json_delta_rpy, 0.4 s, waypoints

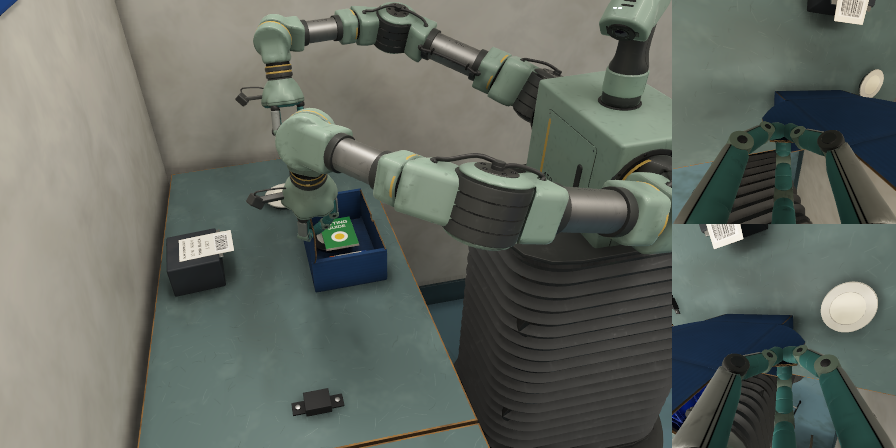R 588 -330 201, 1 34 -94, -54 -79 -29, 0, tips 0 -8 146, 6 2 146, -8 5 147. L 581 -2 202, 2 -34 -94, 57 -77 29, 0, tips 0 7 146, 6 -2 146, -8 -6 147. Base. Camera 630 785 796, -10 -80 -60, -98 17 -7

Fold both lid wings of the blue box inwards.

{"right": {"position": {"x": -17.7, "y": 5.1, "z": 0.2}, "rotation": {"roll": -1.2, "pitch": 1.8, "yaw": -19.9}, "grip": 0.01, "thumb": {"thumb_x": 0.0, "thumb_y": 10.5, "thumb_z": -5.6}, "index": {"index_x": -16.8, "index_y": -4.0, "index_z": -9.9}, "middle": {"middle_x": 17.9, "middle_y": -12.2, "middle_z": -12.0}}, "left": {"position": {"x": -18.3, "y": -5.8, "z": -0.4}, "rotation": {"roll": 1.1, "pitch": 1.6, "yaw": 19.8}, "grip": 0.02, "thumb": {"thumb_x": 0.0, "thumb_y": -11.4, "thumb_z": -6.7}, "index": {"index_x": -17.0, "index_y": 8.8, "index_z": -11.4}, "middle": {"middle_x": 16.5, "middle_y": 11.4, "middle_z": -11.1}}, "base": {"forward": -0.1, "left": 0.0, "turn_left": 0.0}}
